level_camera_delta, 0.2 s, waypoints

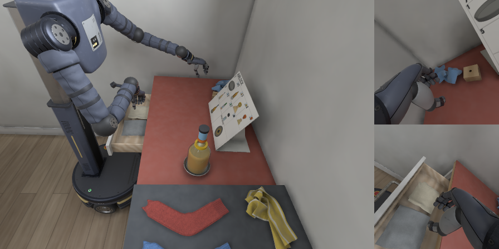R -255 759 951, -1 100 -9, 5 9 99, 40, tips 15 19 124, 21 74 125, 4 74 125, -13 75 121, -27 76 109. L 161 665 1234, 28 95 9, -91 30 -27, 39, tips 15 -20 124, 21 -74 126, 4 -74 125, -13 -74 122, -27 -76 109. Base. Camera 1572, 6 69 72, 100 -8 0

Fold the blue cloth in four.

R500500500500500500499t500500500i500501500m500500500r500500500l500500500 L517505521501495496501t500500500i500500500r500500500l500500500 B500500500
